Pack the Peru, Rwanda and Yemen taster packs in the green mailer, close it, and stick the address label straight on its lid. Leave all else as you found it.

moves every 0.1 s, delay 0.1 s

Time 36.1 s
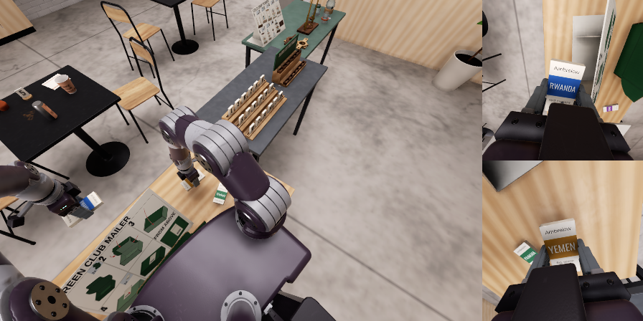C559 R437723350500600500429500570054e458602330 L371663295499600500574501432054e404560257

L538494502
L524496501500501499500
L511498500
hold
hold
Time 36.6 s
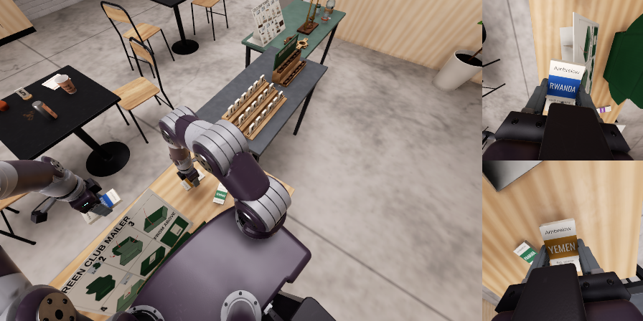C559 R436723350500600500429500570054e458602330 L385661296500600500572500430054e414554256

hold
B497499501
B489498503
B479496506
B469493509
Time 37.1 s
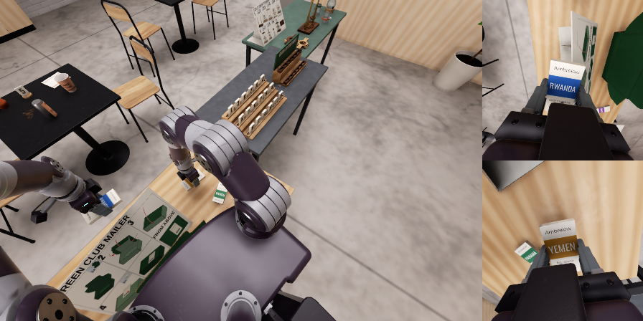C559 R437723349500600499429501570054e459602329 L385661296501600500571499430054e415554255

B459491512
B450489514
B445488516
B440487518
B437486518
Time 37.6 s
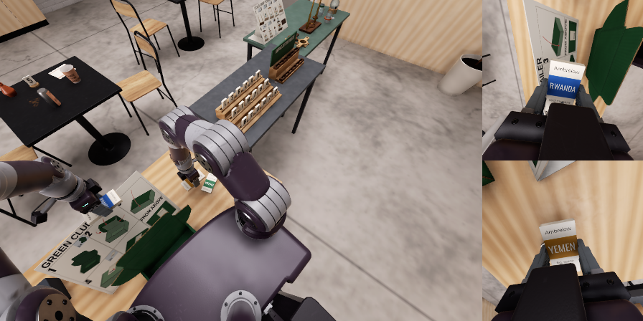C559 R437722349500600500429500570054e458601330 L385661296500600500571500430054e414554256

B436485519
B435485519
B437486518
B443488517
B448489515
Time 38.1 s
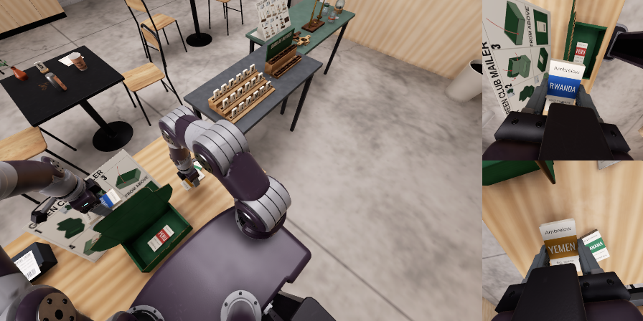C559 R436722350500600500429500570054e455602333 L384661296500600500571500430054e410554259

B455490513
B464492510
B474494508
B484497505
hold
